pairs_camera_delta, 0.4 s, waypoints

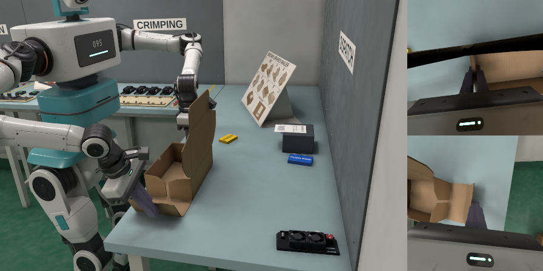R -133 200 906, 39 73 57, -24 67 -70, 0. L -40 69 1224, 5 92 38, -27 38 -88, 9. Base. Camera 564, -5 -92 -38

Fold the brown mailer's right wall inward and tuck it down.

R: position x=+0 y=+2 z=-3 rotation rx=-0.9 ry=-0.1 rz=+0.5 grip=+40 | L: position x=+0 y=+8 z=+4 rotation rx=-0.1 ry=-0.2 rz=+0.1 grip=-9 | base forward=+0 left=+0 turn_left=+0.0
